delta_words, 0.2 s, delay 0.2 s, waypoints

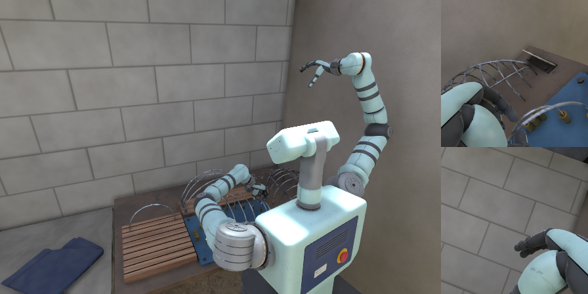R 364 140 1058, -62 70 35, -17 -55 82, 81, tips 13 -10 103, 18 89 104, 3 90 105. L 204 737 1006, 11 99 -8, -93 8 -35, 6, tips 14 -26 91, 15 -51 92, 5 -37 56. Base. Camera 827, 0 40 92, 100 0 0

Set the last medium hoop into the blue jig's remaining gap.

R right 0 tipaway 0 L left 18 up 41 near 3 open 1t500500499i500497500m500500506 B500499500
